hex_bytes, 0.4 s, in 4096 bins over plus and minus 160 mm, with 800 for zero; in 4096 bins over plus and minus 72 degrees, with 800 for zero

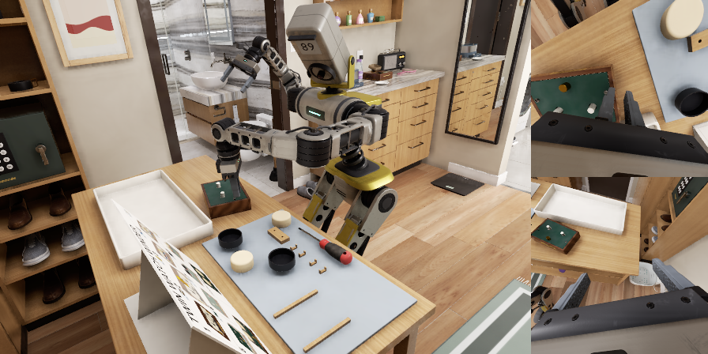R -159 252 1460, -63 68 -38, -72 -33 61, 110. L -134 500 954, 5 100 2, -5 3 -100, 18. Base. Camera 1408, -4 43 90, 100 8 0

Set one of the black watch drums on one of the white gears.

800800800800800800000959A537FE86489D468D72800800800
